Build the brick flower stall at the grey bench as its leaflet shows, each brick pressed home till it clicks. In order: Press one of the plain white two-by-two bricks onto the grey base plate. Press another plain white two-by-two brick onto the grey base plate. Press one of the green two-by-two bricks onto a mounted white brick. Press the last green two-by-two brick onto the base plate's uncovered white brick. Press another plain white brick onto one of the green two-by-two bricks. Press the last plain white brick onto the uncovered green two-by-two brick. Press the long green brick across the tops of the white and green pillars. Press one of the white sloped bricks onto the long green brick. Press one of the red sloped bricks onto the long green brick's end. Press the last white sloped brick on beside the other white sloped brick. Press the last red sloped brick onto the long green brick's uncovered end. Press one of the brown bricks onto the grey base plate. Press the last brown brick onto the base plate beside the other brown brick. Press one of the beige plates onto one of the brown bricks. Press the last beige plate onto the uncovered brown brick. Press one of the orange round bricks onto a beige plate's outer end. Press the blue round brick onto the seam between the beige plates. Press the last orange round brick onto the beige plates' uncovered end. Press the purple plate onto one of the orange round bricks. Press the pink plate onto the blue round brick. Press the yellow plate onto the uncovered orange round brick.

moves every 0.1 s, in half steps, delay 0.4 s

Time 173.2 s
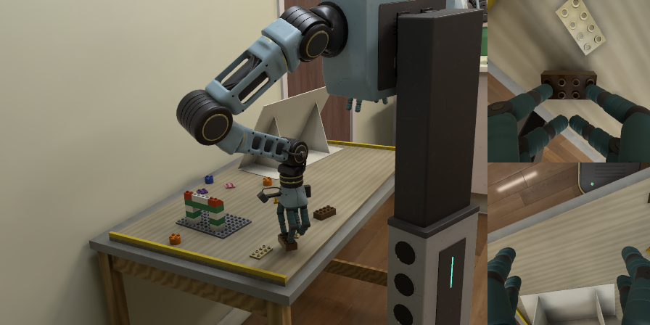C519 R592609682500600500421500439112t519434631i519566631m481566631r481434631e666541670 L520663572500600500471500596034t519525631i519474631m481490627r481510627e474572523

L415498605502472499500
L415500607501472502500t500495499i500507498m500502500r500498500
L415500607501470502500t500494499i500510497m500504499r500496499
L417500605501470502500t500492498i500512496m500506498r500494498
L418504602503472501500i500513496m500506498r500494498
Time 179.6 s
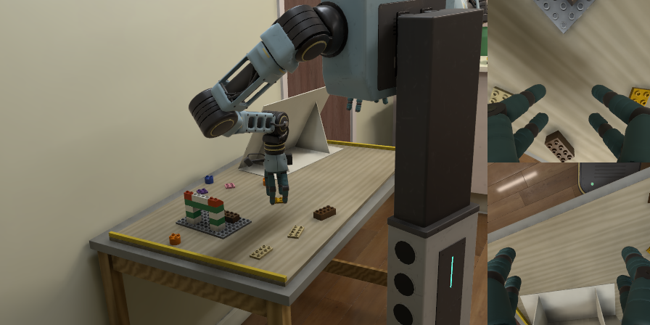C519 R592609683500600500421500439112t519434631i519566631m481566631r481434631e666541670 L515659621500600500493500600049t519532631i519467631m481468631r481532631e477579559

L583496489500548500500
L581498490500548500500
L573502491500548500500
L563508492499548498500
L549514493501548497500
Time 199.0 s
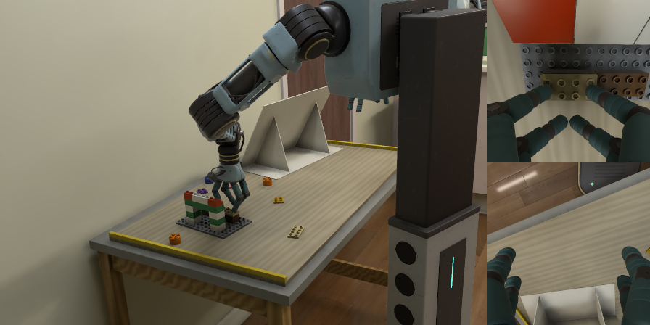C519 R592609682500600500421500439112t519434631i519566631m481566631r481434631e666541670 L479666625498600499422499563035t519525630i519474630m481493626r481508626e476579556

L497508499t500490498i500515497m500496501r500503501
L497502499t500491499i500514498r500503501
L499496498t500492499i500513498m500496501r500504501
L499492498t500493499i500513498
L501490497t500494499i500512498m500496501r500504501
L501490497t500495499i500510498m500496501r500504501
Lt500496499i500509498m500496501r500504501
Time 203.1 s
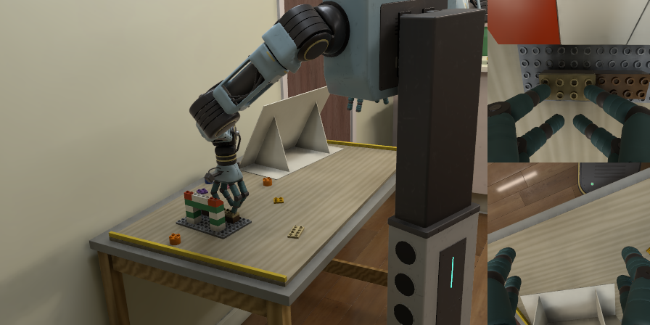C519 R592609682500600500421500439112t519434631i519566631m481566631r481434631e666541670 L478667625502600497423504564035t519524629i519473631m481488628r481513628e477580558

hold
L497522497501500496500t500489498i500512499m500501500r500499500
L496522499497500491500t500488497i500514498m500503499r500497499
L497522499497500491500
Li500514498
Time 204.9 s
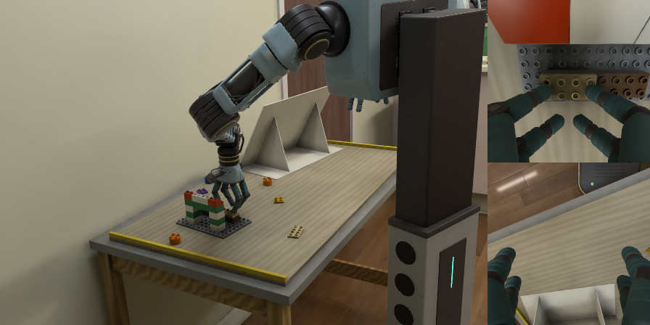C519 R592609682500600500421500439112t519434631i519566631m481566631r481434631e666541670 L479667625498600499423499564035t519525630i519474630m481487628r481513628e476580556

L499484498t499508500i500493501
L506474494502506499500t500503500i500492501m500497500r500503500
L513468489502514499500i500497500
L527470482500526500500t500499500i500501500
L541478472499536498500e485484482
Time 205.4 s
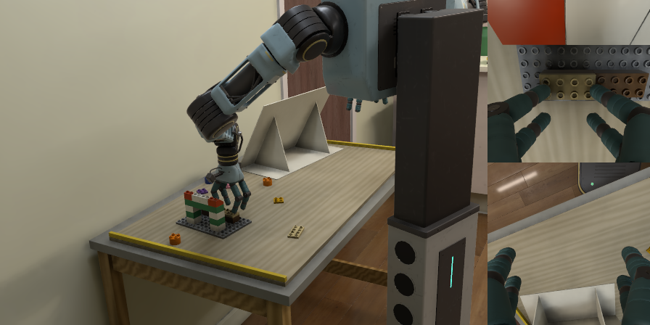C519 R592609683500600500421500439112t519434631i519566631m481566631r481434631e666541670 L479666625499600499423500564044t519532631i519471631m481470631r481530631e476579556

L555486465499542498500t500499500
L567492457499544498500
L576496451500544500500
L581498447500544500500
L583500447499544498500
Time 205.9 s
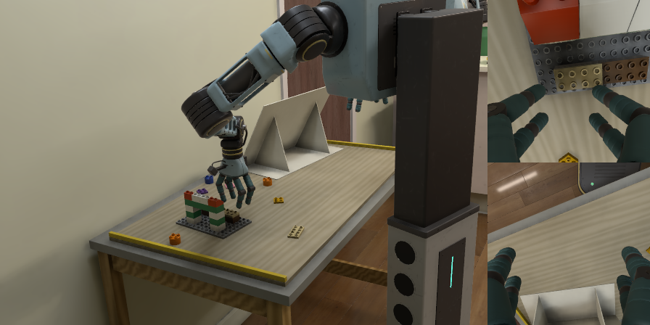C519 R592609682500600500421500439112t519434631i519566631m481566631r481434631e666541670 L484660622500600500434500575049t518533631i519467631m481468631r481532631e474577552

L583500447499544498500
L583500447499544498500
L583500447499544498500
L581500447499544498500
L581502447500544500500
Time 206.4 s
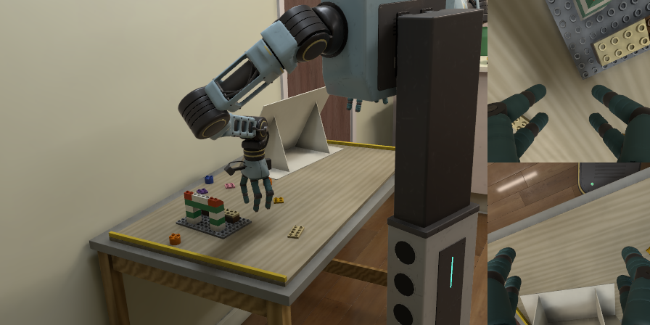C519 R592609682500600500421500439112t519434631i519566631m481566631r481434631e666541670 L500660612500600500462500593048t519532631i519468631m481468631r481532631e472576547

L579506448500544500500
L572510453500544500500
L560514461499544498500
L547520470499544498500
L533522480500542500500
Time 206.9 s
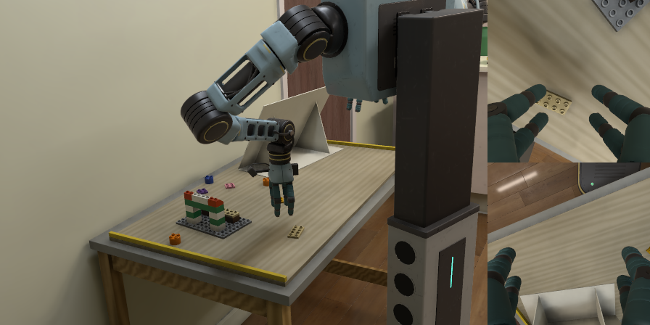C519 R592609682500600500421500439112t519434631i519566631m481566631r481434631e666541670 L517660601500600500494500600048t519532631i519468631m481468631r481532631e474578544

L517522488500538500500
L508518493500528500500
L501510497500516500500
L501504497
hold
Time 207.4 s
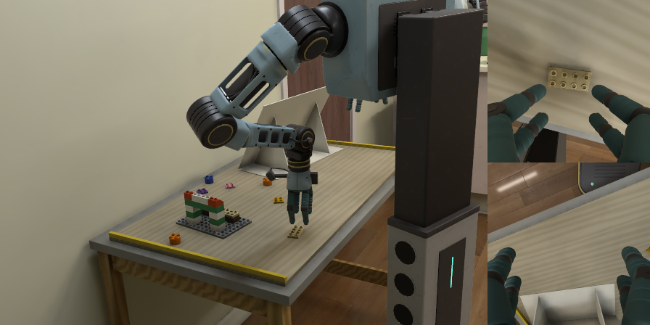C519 R592609683500600500421500439112t519434631i519566631m481566631r481434631e666541670 L528663594500600500526500597048t519532631i519468631m481468631r481532631e476581545

hold
L499508498
L497518499
L497526499
L499528498e503504509
L499526498
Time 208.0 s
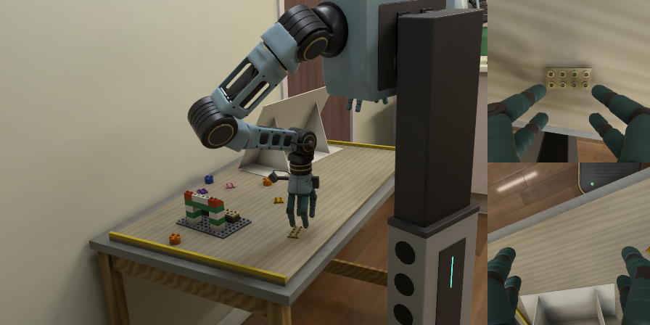C519 R592609683500600500421500439112t519434631i519566631m481566631r481434631e666541670 L529665594500600500536500593048t519532631i519468631m481468631r481532631e477581546

L499522498t500495500i500505500m500505500r500495500
L499518498
L501512497t500495500i500505500m500505500r500495500
Lt500495500i500505500m500506500r500494500
Lt500498500i500502500m500502500r500498500
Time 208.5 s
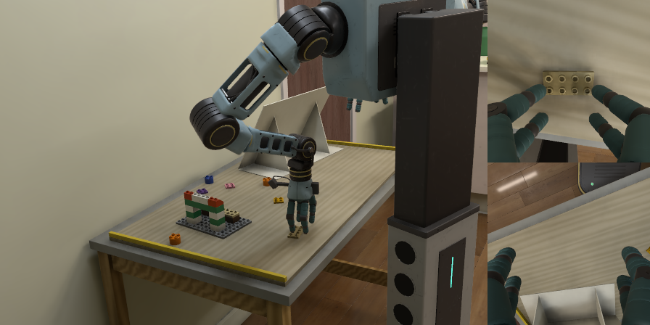C519 R592609683500600500421500439112t519434631i519566631m481566631r481434631e666541670 L529670594500600500536500593048t519532631i519468631m481468631r481532631e478583547

Lt500491498i500515496m500514496r500486496
L499500498t500482494i500528490m500526490r500474490
L499492498t500480493i500531488m500529488r500471488
L499482498t500482494i500527490m500515493r500485493
L494464502500490500500t500487496i500522493m500500501r500500501
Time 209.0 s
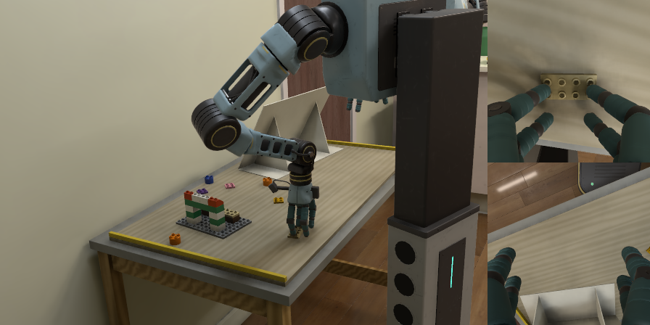C519 R592609683500600500421500439112t519434631i519566631m481566631r481434631e666541670 L529672594500600500535500594037t519526631i519473631m481475631r481526631e478583547

L486452507500480500500t500490497i500517495m500495502r500505502
L467450520500468500500t500493498i500513496m500492503r500508503
L446454534500460500500t500495499i500510498m500491503r500509503
L423464547500456500500t500496499i500508498m500492503r500508503
L412476555500456500500
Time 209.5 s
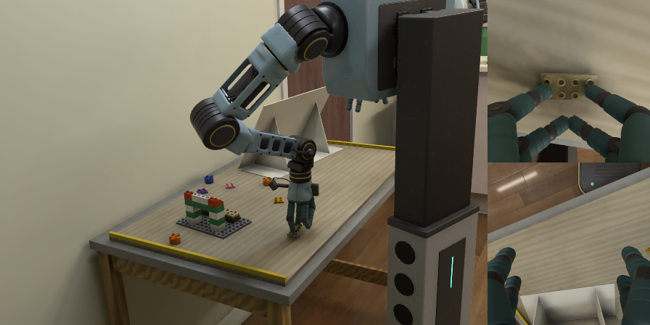C519 R592609683500600500421500439112t519434631i519566631m481566631r481434631e666541670 L528670594500600500534500594034t519525631i519474631m481494625r481506625e477582547

L405484560500456500500t500495499i500509498m500498501r500502501
L402488563500456500500t500494499i500511498m500501500r500499500
L402490563500456500500t500493499i500512497m500503499r500497499
L402492563500456500500
L402492563501456502500i500511497m500501499r500499499
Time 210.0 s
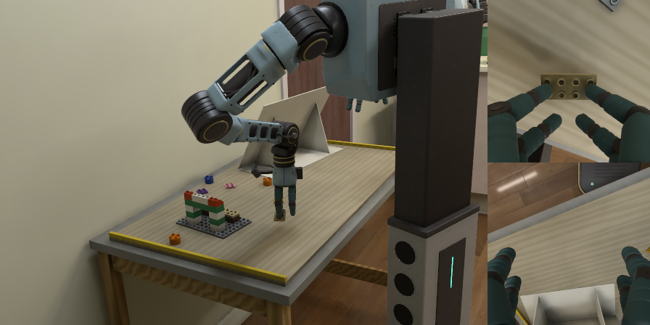C519 R592609683500600500421500439112t519434631i519566631m481566631r481434631e666541670 L516661602500600500507500600035t519525631i519474631m481484629r481516629e473578545

L403492562501454502500t500494499i500510498m500499500r500501500
L401492561503454501500i500509498m500498501r500502501
L403492561503456501500t500495499i500508498m500497501r500503501
L405494560503456501500i500507498m500497501
L412498557501456502500t500496499r500503501
